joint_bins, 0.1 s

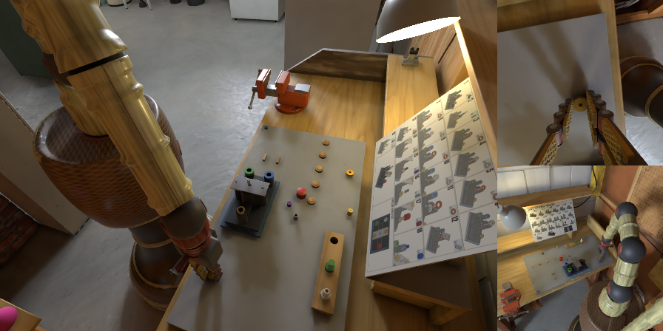R joints 71 23 46 90 0 21 -114, 192 -474 821, 0 0 -100, -68 73 0, 22. Torso joints 294. Base. Camera 244 -775 1522, 17 65 -74, 94 -34 -8

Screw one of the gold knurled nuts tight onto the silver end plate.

128 126 128 129 128 129 125 32 128 128 128 128
